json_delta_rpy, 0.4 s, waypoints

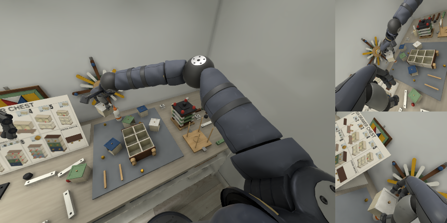R 683 69 222, 24 7 -97, 81 54 24, 35, tips 16 13 124, 15 80 126, 6 45 62, -10 42 56, -22 41 51. L 421 250 365, 0 0 -100, -82 58 0, 23, tips 15 -27 124, 24 -66 126, 7 -66 125, -10 -40 66, -21 -40 59. Base. Head -26 42. Camera 126 -36 581, 67 -32 -66, -43 -90 0

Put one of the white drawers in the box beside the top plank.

{"right": {"position": {"x": -92.2, "y": -63.2, "z": -54.5}, "rotation": {"roll": -4.6, "pitch": 2.3, "yaw": -28.2}, "grip": 0.21, "thumb": {"thumb_x": 0.8, "thumb_y": 13.8, "thumb_z": -1.7}, "index": {"index_x": 1.0, "index_y": -12.9, "index_z": -1.5}, "middle": {"middle_x": 0.0, "middle_y": 0.0, "middle_z": -0.1}, "ring": {"ring_x": -0.1, "ring_y": -0.1, "ring_z": -0.3}, "little": {"little_x": 0.6, "little_y": -0.5, "little_z": 0.3}}, "left": {"position": {"x": -0.1, "y": 0.1, "z": 0.0}, "thumb": {"thumb_x": 0.0, "thumb_y": 0.6, "thumb_z": 0.0}, "ring": {"ring_x": -0.1, "ring_y": -0.1, "ring_z": -0.2}, "little": {"little_x": 0.3, "little_y": 0.0, "little_z": 0.2}}, "base": {"forward": 0.1, "left": 0.0, "turn_left": 0.0}}
